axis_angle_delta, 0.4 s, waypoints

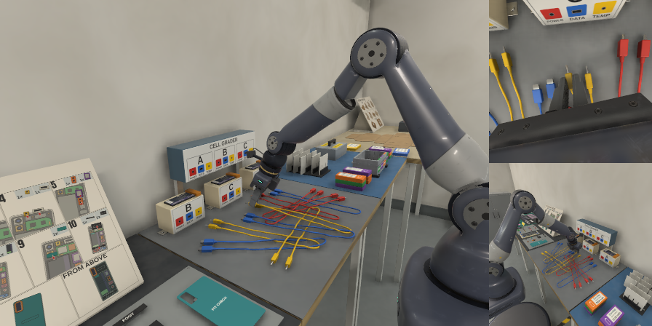R 625 -17 35, 41 10 -91, 23 -97 0, 10. Base. Camera 141 654 410, 59 -76 -28, -80 -60 -4

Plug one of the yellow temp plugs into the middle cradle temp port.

position: 1.6 -1.4 2.9; rotation: -0.01 0.02 -1.00 5.0; gripper: 0.0
base: 0.0 0.0 0.0
